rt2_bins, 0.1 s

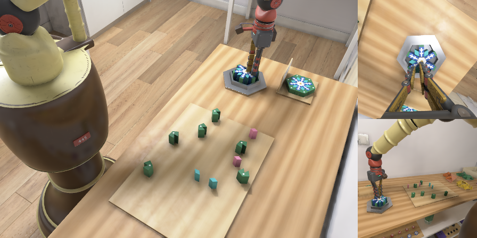R 421 634 70, 1 -1 -100, -71 70 -1, 11. Camera 855 -209 773, -47 48 -74, 71 70 1

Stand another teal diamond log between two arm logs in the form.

0 128 128 128 128 128 128 203
